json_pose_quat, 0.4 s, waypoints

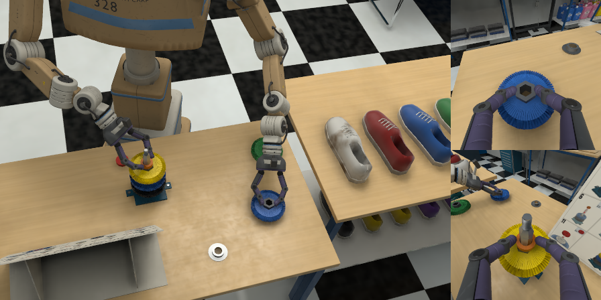R 397 95 162, 35 73 -59, 90 -43 0, 31, tips 0 -24 146, 0 23 147. L 405 483 40, 80 8 -59, 9 -100 0, 28, tips 0 22 146, 0 -22 146. Base. Camera 1205 317 1381, -59 1 -81, -11 99 9
{"right": {"position": [0.397, 0.095, 0.162], "rotation": [0.241, -0.755, -0.476, -0.383], "gripper": 0.031, "thumb": [0.000, -0.024, 0.146], "index": [0.000, 0.023, 0.147]}, "left": {"position": [0.405, 0.483, 0.040], "rotation": [0.023, -0.891, -0.041, -0.452], "gripper": 0.028, "thumb": [0.000, 0.022, 0.146], "index": [0.000, -0.022, 0.146]}, "base": [0.000, 0.000, 0.000]}

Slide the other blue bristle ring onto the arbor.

{"right": {"position": [0.392, 0.084, 0.168], "rotation": [0.241, -0.754, -0.476, -0.383], "gripper": 0.060, "thumb": [0.000, -0.043, 0.146], "index": [0.000, 0.042, 0.147]}, "left": {"position": [0.402, 0.428, 0.110], "rotation": [-0.032, -0.889, 0.070, -0.451], "gripper": 0.013, "thumb": [0.000, 0.011, 0.142], "index": [0.000, -0.006, 0.141]}}
